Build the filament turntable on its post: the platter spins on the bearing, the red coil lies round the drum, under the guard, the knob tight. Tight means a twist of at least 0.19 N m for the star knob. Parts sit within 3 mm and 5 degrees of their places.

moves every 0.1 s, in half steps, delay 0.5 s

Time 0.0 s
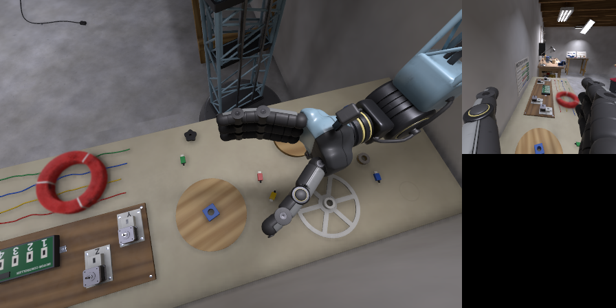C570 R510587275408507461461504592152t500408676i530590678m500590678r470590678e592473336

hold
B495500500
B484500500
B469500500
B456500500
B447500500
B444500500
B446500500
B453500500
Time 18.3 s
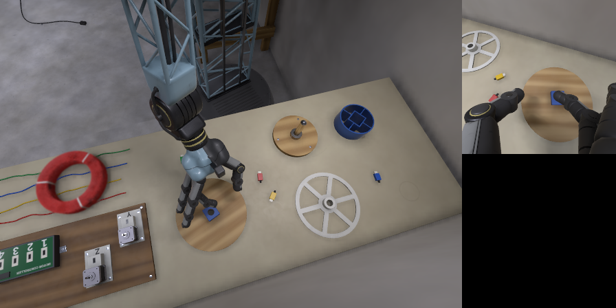C570 R495655275536578449418500442056t500459676i530625657m500539678r470625657e477495352

R500500498500500500500
hold
hold
hold
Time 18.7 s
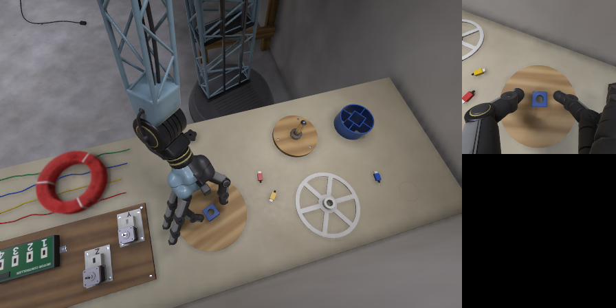C570 R489659269534579449420497440056t500459676i530625657m500539678r470625657e476499351

hold
R498512500t500501500m500498499
R498526502t500504500i500496504m500493499r500496503
R499540504t500501500i500499500m500498500r500499500
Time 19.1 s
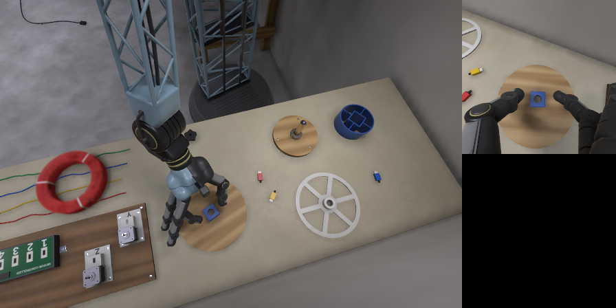C570 R488659268534579449420497440056t500459676i530625657m500539678r470625657e476499351

R498546502i500500499m500501500r500501499
R498544502i500502498
R498536500m500502500
R498526502
R500518500
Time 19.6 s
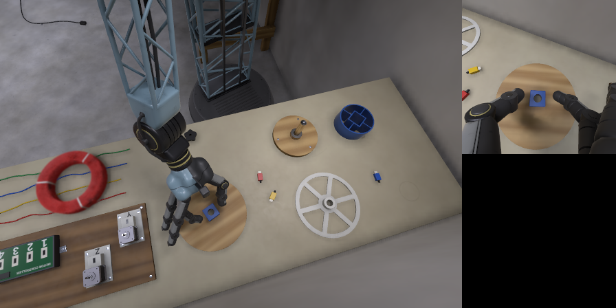C570 R488663268534579449420497440052t500460676i530623658m500535678r470623659e475504350

R500510500
R500502500500498500500
hold
hold
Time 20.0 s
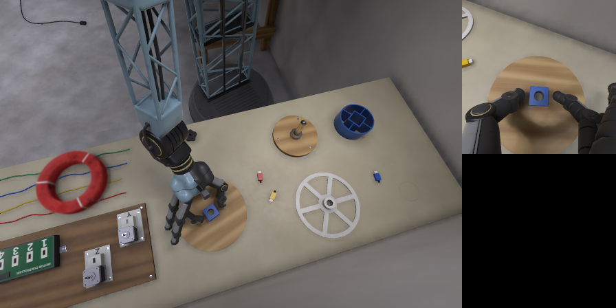C570 R488672269534579449420497440054t500460676i530625656m500537678r470625656e475511349

Rt500501500m500499500
Rt500505500m500495500
Rt500508500m500492500
Rt500507500m500494500
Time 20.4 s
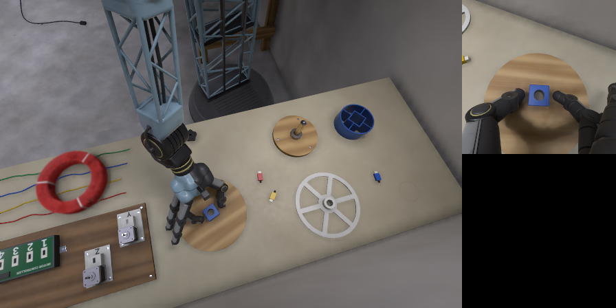C570 R488673269535579450420497440054t500460676i530625657m500537678r470625657e475513348

R500502500t500506499i500498502m500492498r500498502
Rt500513497i500493506m500481495r500493506
Rt500521494i500493506m500470489r500493506
Rt500520493i500492506m500470488r500492506
R500500500t500520494i500492506m500471489r500492506
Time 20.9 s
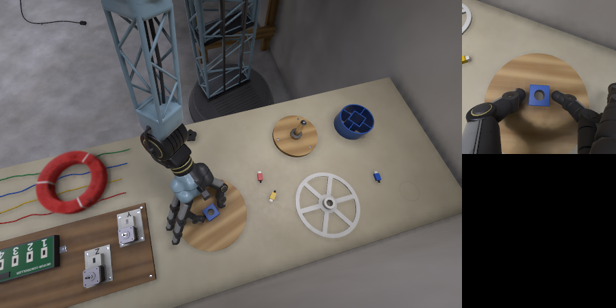C570 R488673269535579450420497440045t500464676i530625657m500532678r470625657e475513349

Rt500518494i500492506m500473490r500492506
Rt500517495i500492505m500474491r500492505
Rt500516496i500492505m500475492r500492505
Rt500513497i500492505m500479494r500492505
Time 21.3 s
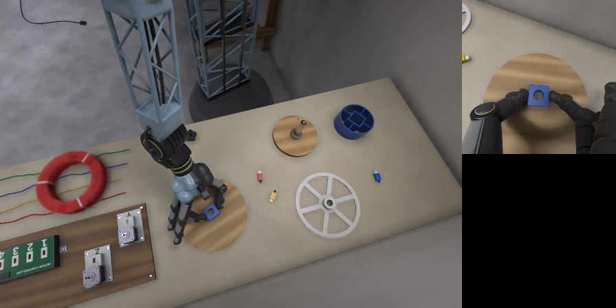C570 R488673269535579450420497440034t500469675i530619662m500527677r470619662e475513348

Rt500511497i500508494m500484495r500507495
Ri500512492r500512491
hold
Ri500511491r500511491
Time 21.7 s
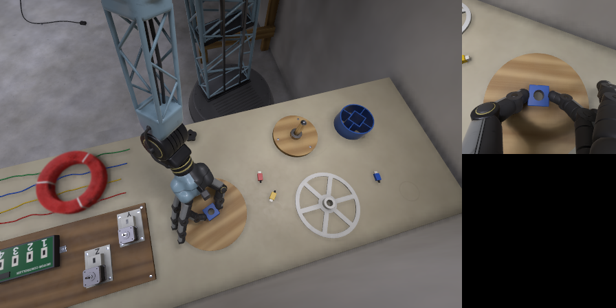C570 R488673269535579450420497440034t500470675i530609669m500527677r470611667e475513348

Ri500510492r500508494
Rt500511497r500505496
Rr500501499
hold
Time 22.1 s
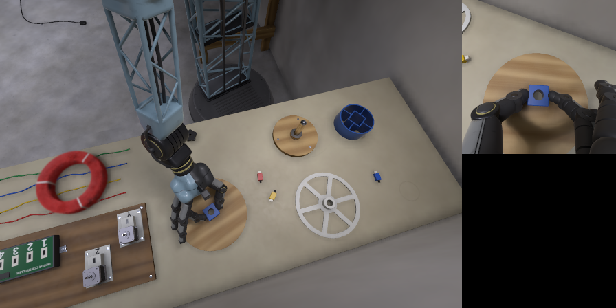C570 R488673269535579450420497440034t500469675i530615665m500527677r470617663e475513348

hold
hold
R500488500
R500474500
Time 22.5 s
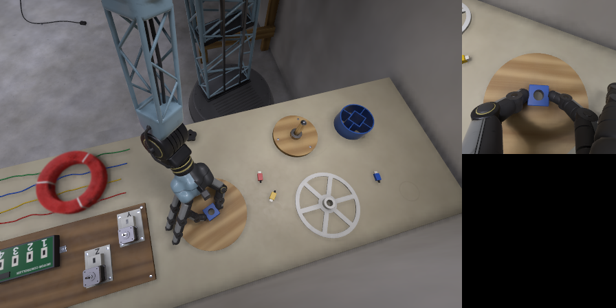C570 R488673269535579450420497440034t500469675i530626656m500527677r470626655e475513348

R500454500
R503442504
R512424510500502500500
R525416522500504500500
R542418537500506500500
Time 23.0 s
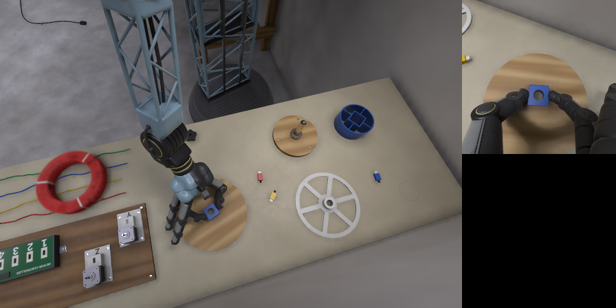C570 R488671269535579450420497440034t500469675i530625656m500527677r470626656e475510349

R555428551500508500500
R567442561500508500500
R572454568502510500500e575434510
R577468571502510500500e589448505
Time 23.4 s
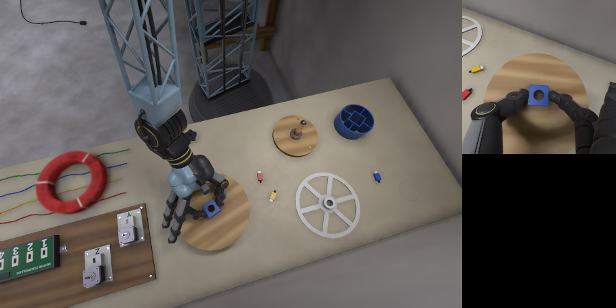C570 R490656271534579449419496441034t500469675i530625656m500527677r470626656e477495352

R581480570500510500500e592464503
R581490572500510500500e594474502
R579496574502512500500e594482502
R579498574500512500500e594488504
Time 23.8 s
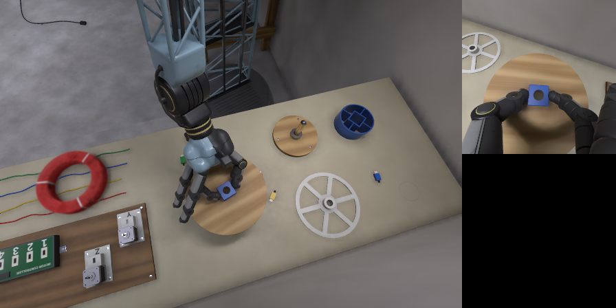C570 R503643284530579446415496447034t500469675i530625656m500527677r470626656e489477355

R579500572500510500500e597492506
R579500574500510500500
R581500574500512500500
R579504574500512500500
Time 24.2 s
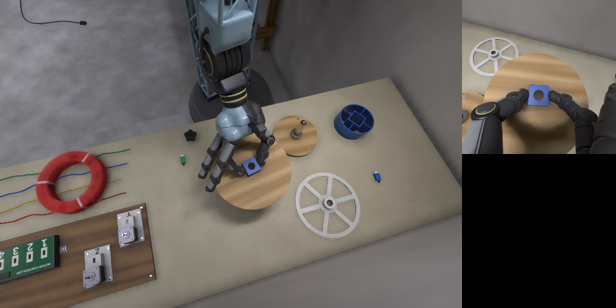C570 R520640300525579444411497455034t500469675i530625656m500527677r470626656e510471356

R577506573500512500500e595506516
R572506566500510500500e591508519
R564506559500508500500e581510519
R554506549500508500500
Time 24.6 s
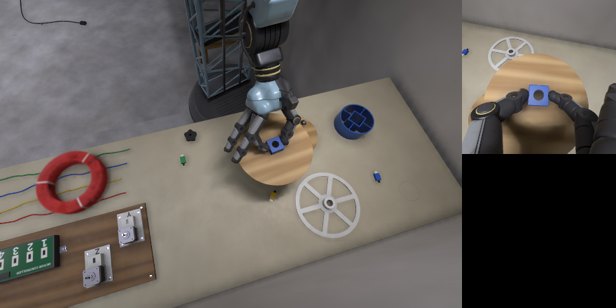C570 R537639316521579442407497462034t500469675i530625656m500527677r470626656e531469358

R542506539502506500500
R530504527500504500500
R518504517500502500500
R510502508
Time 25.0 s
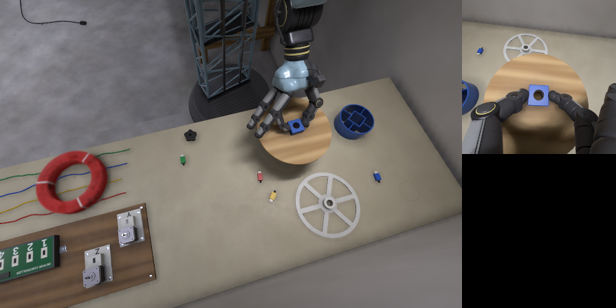C570 R553641331516579440405496470034t500469675i530625656m500527677r470626656e550471361

R505500503
hold
hold
R500498502
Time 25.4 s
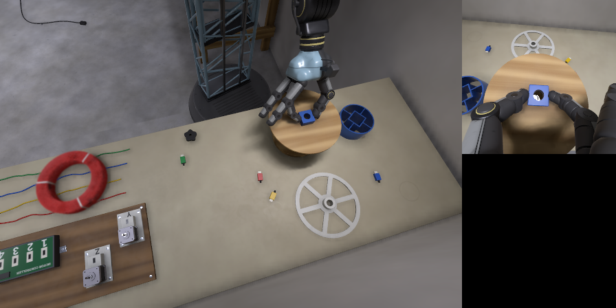C570 R560642337514579440404496473034t500469675i530625656m500527677r470626656e558473364

hold
hold
R500500500
hold
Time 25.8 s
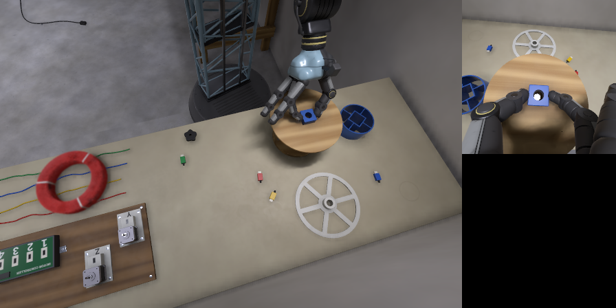C570 R560642338514579440404497473034t500469675i530625656m500527677r470626656e559473364

hold
R500506500
R502516500498500500500
R502520500
R502520500
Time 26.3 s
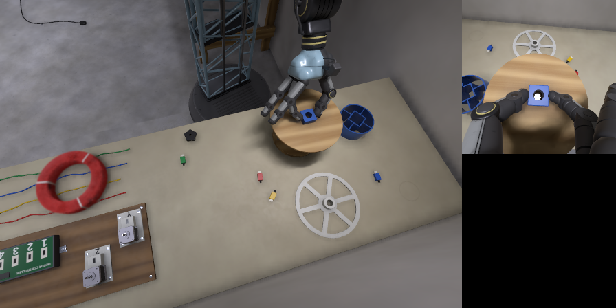C570 R560642338514579440404497473034t500469675i530625656m500527677r470626656e559473364

R498520502
R498522500
R500530500
R500542500
R500552500e513558483
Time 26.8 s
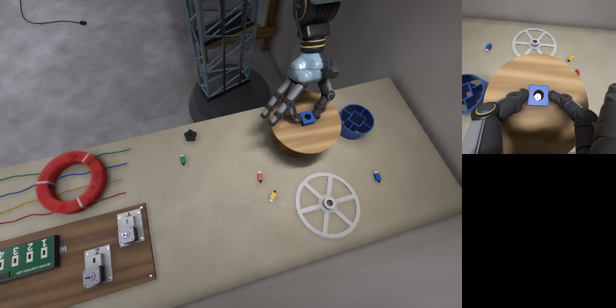C570 R561646337514579440404496473034t500469675i530625656m500527677r470626656e560478362

R500556500e515562485
R500548502
R500536502
R500526500
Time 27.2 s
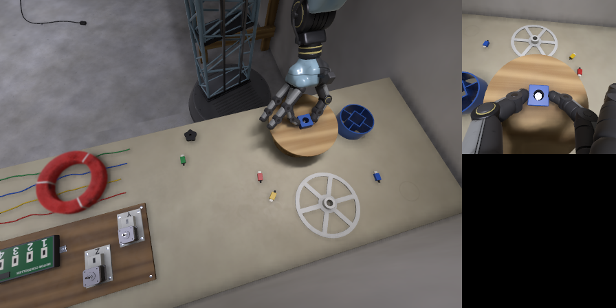C570 R561652338514579440404496473034t500469675i530625656m500527677r470626656e561485359

R500518500
R500508500
hold
hold
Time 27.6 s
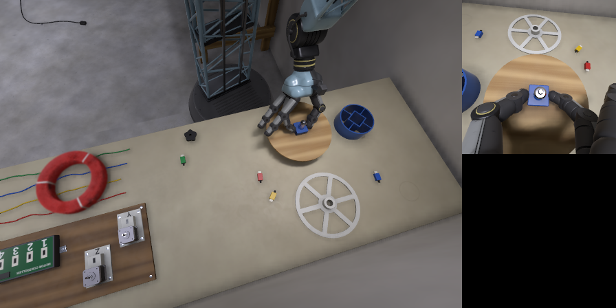C570 R561663338514579440404496473035t500469675i530625656m500527677r470626656e563497356

R500502500t500508498i500502498m500488496
Rt500503499i500501499m500496499
Rt500499500i500500501m500501500
hold
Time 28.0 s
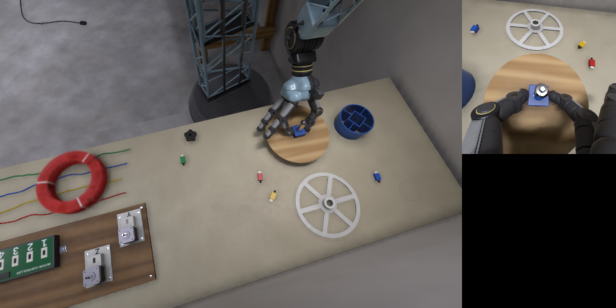C570 R561666338514579440404496473035t500469675i530625656m500527677r470626656e563499355

Rt500499500
R500500500t500498500i500501499m500501500
R500492500t500496500m500502500
R500480500t500491500m500508500
R498468500t500491501i500501499m500509500r500499501
R498464500t500494500m500507500
R500470500
R500478500t500499500
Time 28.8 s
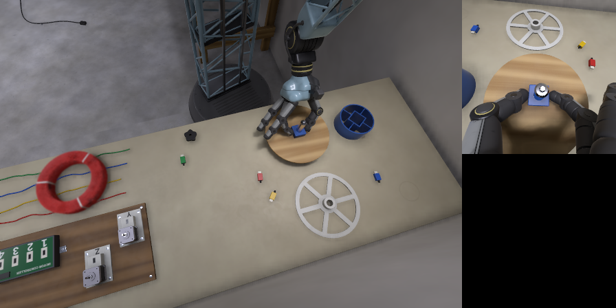C570 R561666338514579440404496473039t500468675i530624658m500530678r470626656e563499355

hold
R500496500i500502498
hold
hold
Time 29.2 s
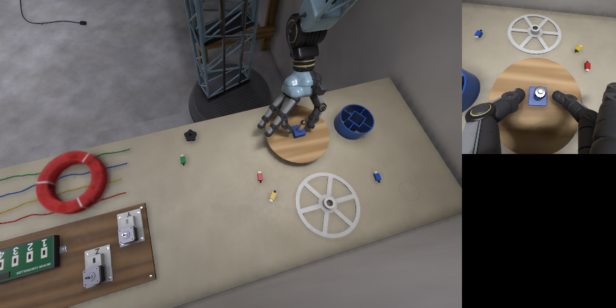C570 R560660338514579440404496473055t500460675i530623658m500538678r470625657e561491357

Rt500500501
Rt500493503i500498501m500508502r500495504
Rt500476506i500487509m500519504r500485512
Rt500459503i500477515m500539503r500475517
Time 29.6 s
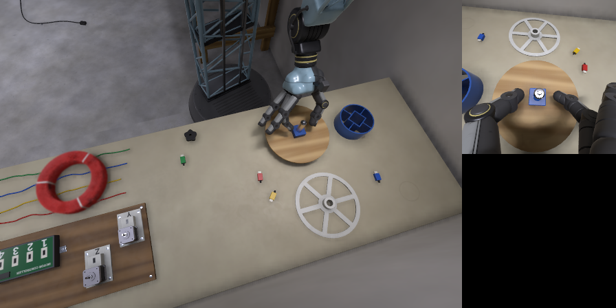C570 R561657338514579440404496473056t500459675i530623659m500538678r470625657e561490358

Rt500456498i500480512m500540499r500473516
Rt500470496i500489506r500478511
Ri500498500m500517496
Rt500490497m500509498
Ri500504497m500506499r500498501
R500498500t500499499i500498498m500499500r500497501
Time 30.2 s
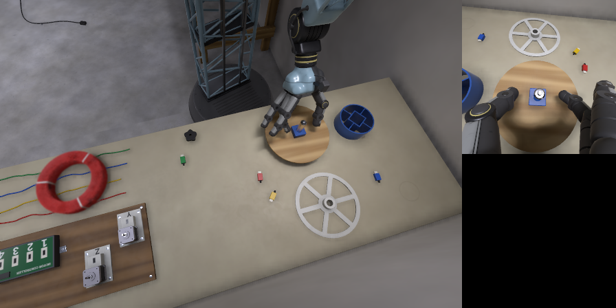C570 R561657338514579440404496473110t500432681i530602674m500565682r470608670e561490358

R500484500t500505500i500495498m500493500r500493501
R498466500t500509500i500492498m500490500r500490501e501464514
R487444498500504500500t500510499i500492498m500489500r500489500
R471434497502508500500t500509499i500492499m500490500r500490500
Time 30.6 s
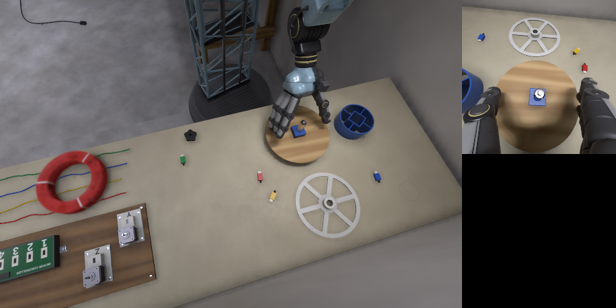C570 R561657338514579440404496473152t500409677i530590680m500589678r470591677e561490358

R442442493506514499500t500508499i500491499m500489499r500490499
R414456488510522498500t500507499i500490499m500490499r500490499
R399472485509526496500t500507499i500490499m500490499r500490499e422454499
R395484483509526496500t500507500i500490500m500490500r500490500e422468495
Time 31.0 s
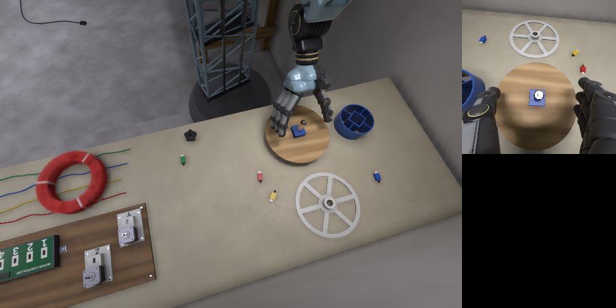C570 R560652338513579440404496474144t500414677i530583679m500581679r470582679e560482360

R395492483509526496500t500508500i500489500m500489500r500489500e419476493
R395496483509526496500t500509500i500488500m500488500r500488500e415482492
R393500486509526496500t500510500i500488500m500488500r500488500e417486493
R395502485509526496500t500510500i500488500m500488500r500488500
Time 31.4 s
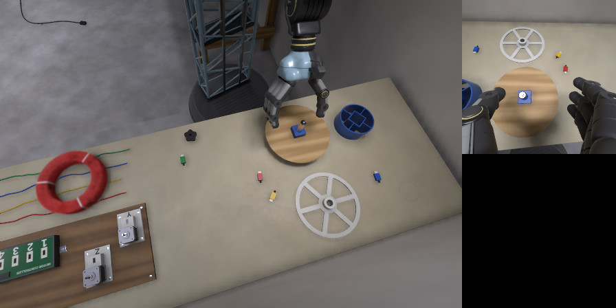C570 R546641335507581442401498486121t500424676i530571678m500568678r470569678e546469362

R395504485509526496500t500510500i500488500m500488500r500488500
R393502484509526494500t500510500i500488500m500488500r500488500
R393502484509526494500t500510500i500490500m500495500r500495500
R393504486509526494500t500510500i500495500m500495500r500495500
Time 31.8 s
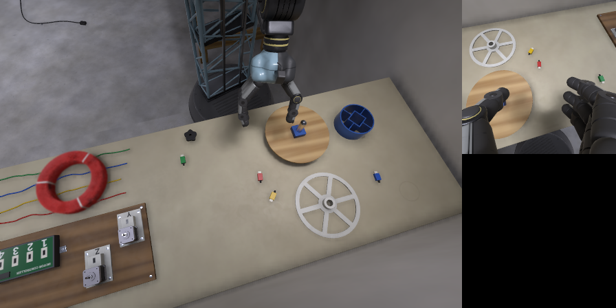C570 R523639332498585447400502506100t500432676i530558678m500555678r470556678e528465360

R395504485507526493500t500510500i500496500m500498500r500497500e416498510
R395504485507526493500t500511500
R393506486507526493500t500502500m500499500r500499500
R393506486507526493500t500508499i500494500m500495500r500494500
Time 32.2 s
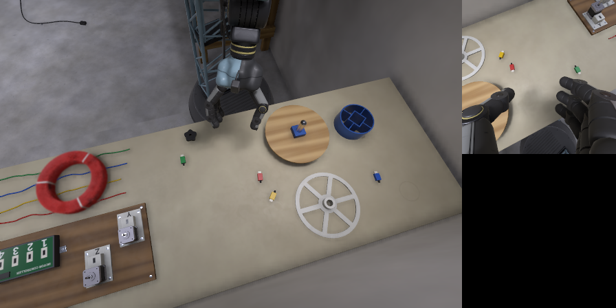C570 R499640329492589454404505526076t500443676i530544678m500542678r470543678e508463360

R395506485506526491500t500502500i500499500m500499500r500499500
R395506485506526491500t500505500
R393506486504526491500i500502500m500502500
R395506483502526491500
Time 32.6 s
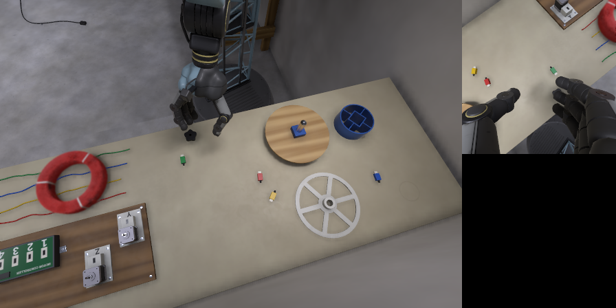C570 R476641325489592462411508545062t500454676i530539678m500539678r470540678e489463363

R395506485502526491500
R395506485504526491500
R393506486502526491500
R393508486502526489500
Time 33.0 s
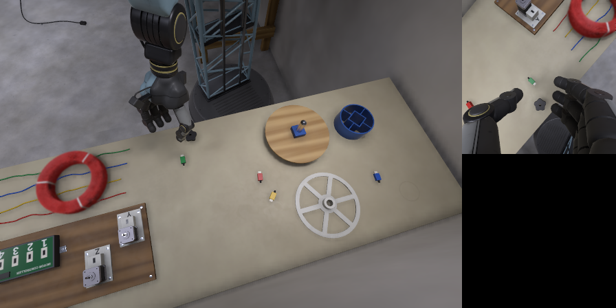C570 R453643322488594469422511562057t500457676i530537678m500538678r470538678e469466368

R393508486502524489500
R393508486500524490500
R395508485500526490500e436542528
R395508485500526490500e440546526
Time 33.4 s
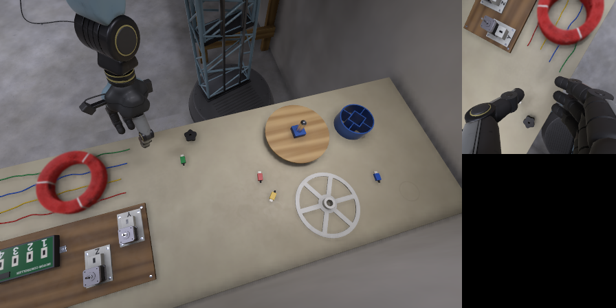C570 R429645318488596474437513577056t500459676i530538678m500538678r470538678e453471374

R395508485498526492500e447548522
R400510487498524492500
R412508488498522492500
R429506491497518494500
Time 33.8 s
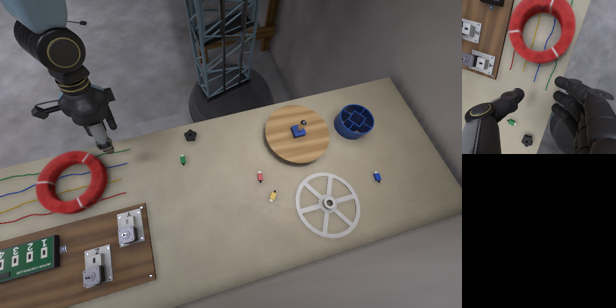C570 R406647315492597477454517587056t500459676i530538678m500538678r470538678e438479380

R452504493497512496500
R471502495498508498500
R485500497
R496500501
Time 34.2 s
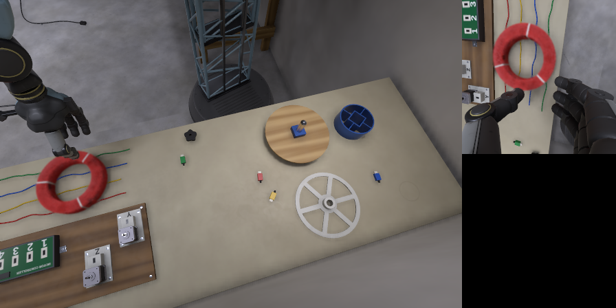C570 R384649312495598479473519594056t500459676i530538678m500538678r470538678e428490384

R498500500500500500500
hold
hold
hold
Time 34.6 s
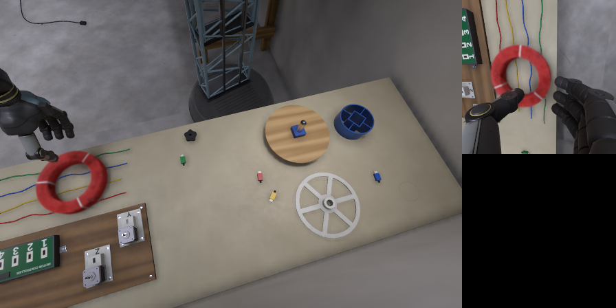C570 R374649310496597478482521596056t500459676i530538678m500538678r470538678e425495385

hold
R502514500t500502500i500499500m500499500r500499500
R500530500t500505499i500498500m500498500r500498500
R500548500t500501500i500499500m500499500r500499500
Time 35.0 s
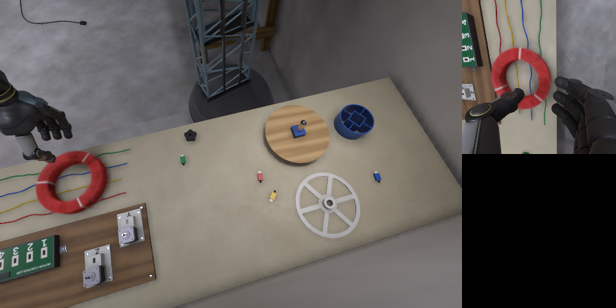C570 R373650310496597478482521596056t500459676i530538678m500538678r470538678e424495385

R500556500
R502560502i500501500
R500554500
R500548502
R500540502
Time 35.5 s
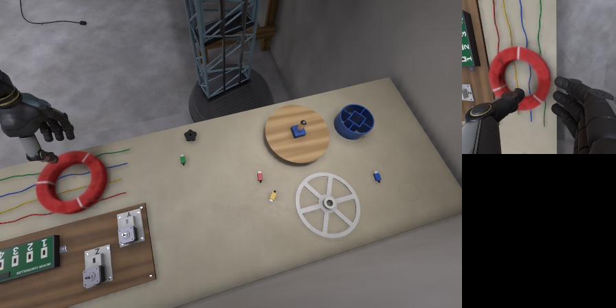C570 R373654310496597478482521596053t500461676i530537678m500537678r470537678e424500384

R500530502
R500520500
R500510500
hold
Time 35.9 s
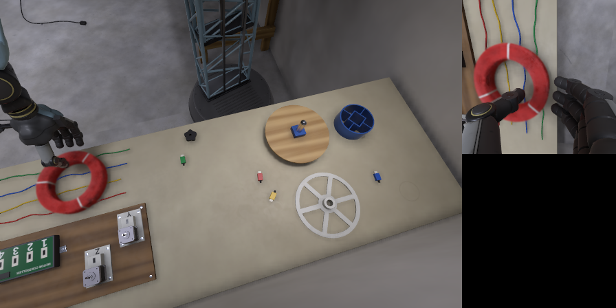C570 R374667310496597478482521596053t500461676i530537678m500537678r470537678e422511382

hold
Rt500502500i500498500m500499500r500499500
Rt500505500i500495500m500495500r500496500
hold
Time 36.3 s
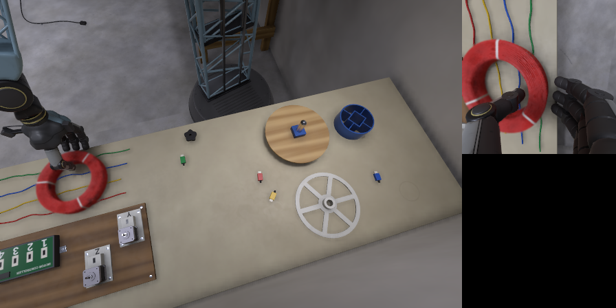C570 R373673310496597478482521596053t500461676i530538678m500537678r470537678e422515382

Rt500505500i500495500m500495500r500496500
Rt500505500i500495500m500495500r500496500
Rt500505500i500495500m500495500r500496500
Rt500505500i500495500m500495500r500496500
Rt500505500i500495500m500496500r500496500
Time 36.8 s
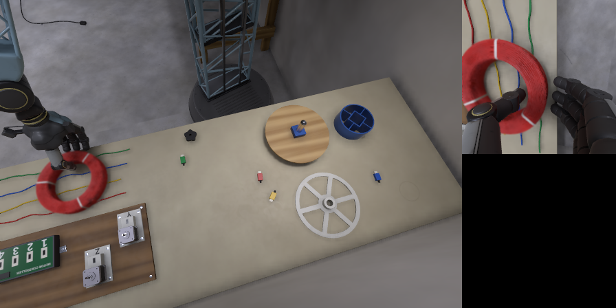C570 R374673311496597478482521596047t500464676i530534678m500534678r470534678e422515382

Rt500499500i500495500m500496500r500496500
Rt500499500i500495500m500496500r500496500
Ri500495500m500501500r500496500
Ri500495500m500501500r500496500
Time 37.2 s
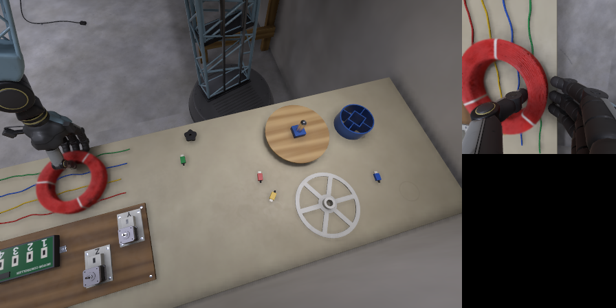C570 R374673310496597478482521596037t500469676i530529678m500529678r470530678e422515382

Ri500495500r500496500
Ri500499500r500496501
Rr500496501
Rt500504499i500497500m500498500r500499500
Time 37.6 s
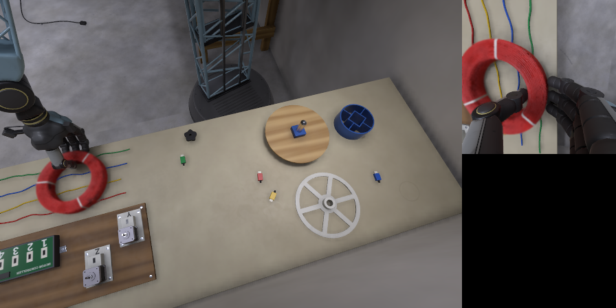C570 R373673311496597478482521596035t500468676i530523678m500526678r470525678e422515382

Rt500512497i500493498m500494499r500496498
Rt500517495i500491497m500491498r500493497
R500498500i500491497
R500486500t500516495i500490497m500492498r500492497e498490502
R500472500t500518494i500489496m500491497r500490497e496476509
R504452501t500520493i500488496m500490497r500489496
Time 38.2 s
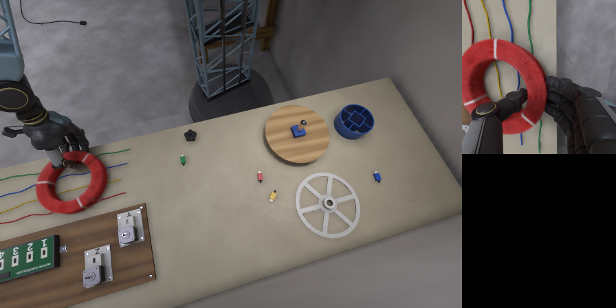C570 R373673311496597478482521596035t500469676i530521678m500527678r470522679e422515382

R513436502500498500500t500523492i500487496m500489497r500489496
R536422505498494500500i500488496
R561422513498490498500
R581430517496486499500m500490497
